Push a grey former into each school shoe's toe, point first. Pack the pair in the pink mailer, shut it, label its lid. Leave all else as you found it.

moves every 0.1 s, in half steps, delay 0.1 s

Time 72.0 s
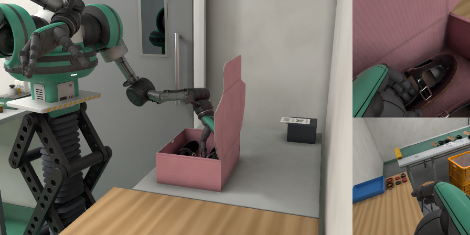C515 R437527462546562437422495438096t515488623i521606624m504606625r487607622l472604602e360464500 L527620564476595479417491555020t515471625i520435626m504438625r487437622l472438609e462582650

Ll500496500
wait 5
Ll499500500
Ll499501500
hold
hold
L500468502t500502500i500499499m500498500r500499500l500499500
L500434502i500499499l500498500
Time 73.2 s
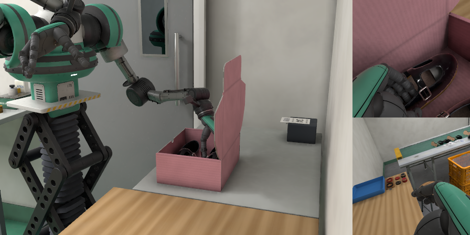C515 R436527462546562437422495438096t515488623i521606624m504606625r487607622l472604602e360464500 L527620564476595479417491555018t515470624i521436626m504437625r487436622l472434609e462582650

L500406500t500501500i500499500
L497402503t500503500i500497500m500496500r500496500l500497500
L489408523t500504500i500496500m500496500r500495500l500496500
L481420548
L473438576
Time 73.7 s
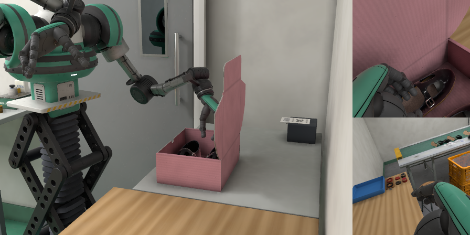C515 R437527462546562437422495438096t515488623i521606624m504606625r487607622l472604602e360464500 L526600566476595479417491554025t515473624i521433625m504433625r487432622l472430609e466580651

L478450596
L502468600
L526480588
L526490555
hold
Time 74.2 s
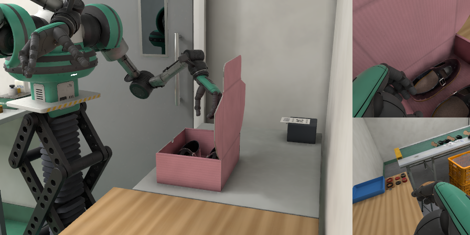C515 R436526462546562437422495438096t515488623i521606624m504606625r487607622l472604602e360464500 L525588587476595478417492555029t515475624i521432625m504432625r487430622l472429609e464577666

hold
hold
L500500500
hold
hold
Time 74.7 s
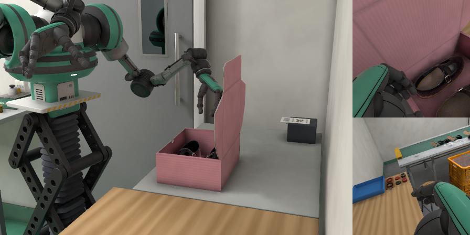C515 R436527462546562437422495438096t515488623i521606624m504606625r487607622l472604602e360464500 L526588589476595479417491555029t515475624i521432625m504432625r487430622l472429609e464577668

L500502502
hold
hold
hold
B497502500
B490507501
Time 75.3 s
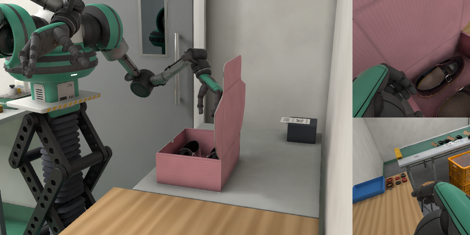C515 R436527462546562437422495438096t515488623i521606624m504606625r487607622l472604602e360464500 L526588590476595479417491555029t515475624i521432625m504432625r487430622l472429609e464577668

B480515502
B471521503
B466525503
B466525503
L499498502 B471521502
